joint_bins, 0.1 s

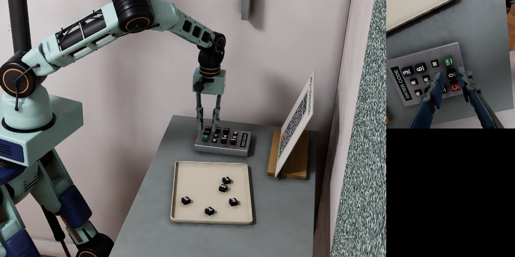R joints -15 53 48 91 -45 57 -29, 409 397 73, 0 0 -100, -96 -27 0, 30. Torso joints 351. Base. Camera 1106 -1253 1067, -36 79 -49, 90 43 3

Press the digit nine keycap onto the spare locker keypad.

138 127 131 130 127 129 116 55 127 128 128 128
